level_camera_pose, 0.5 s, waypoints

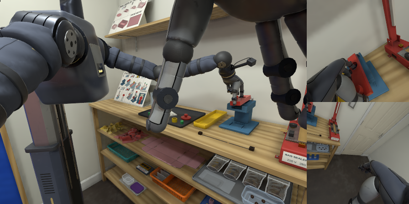R 60 43 120, 0 100 0, 100 0 7, 96, tips 15 -12 123, 21 106 124, 4 106 125, -13 107 122, -28 104 102. L 398 194 722, 11 99 -9, -72 1 -69, 53, tips 15 -1 125, 15 -93 126, 6 -45 63, -10 -43 56, -22 -42 51. Base. Camera 348, -1 25 97, 100 4 0
R515511280500600500600500507096t500500500i500500500m500500500r500500500l500500500 L599549430511599491428501431053t500500500i500500500m500500500r500500500l500500500 B500500500

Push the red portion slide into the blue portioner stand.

L599551431505600497428502431037t502460495i503542494l501500500
